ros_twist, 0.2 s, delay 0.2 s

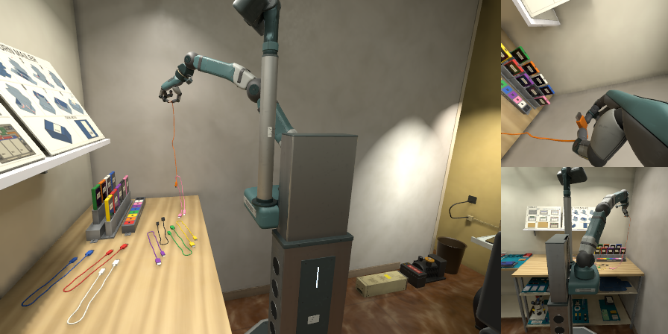R 490 491 553, 47 -5 -88, 16 99 3, 4, tips 18 34 106, 18 61 107, 6 45 63. Base. Camera -828 443 501, 94 -27 -20, -27 -96 3

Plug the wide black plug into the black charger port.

twist: {linear: {x: -0.033, y: 0.009, z: 0.110}, angular: {x: 0.09, y: -0.06, z: 0.02}}
gripper: {position: 0.000}
thumb: {thumb_x: 0.000, thumb_y: 0.000, thumb_z: 0.000}
index: {index_x: 0.000, index_y: 0.000, index_z: 0.000}
middle: {middle_x: 0.000, middle_y: 0.000, middle_z: 0.000}
cmd_vel: {linear: {x: 0.000, y: 0.000}, angular: {z: 0.00}}
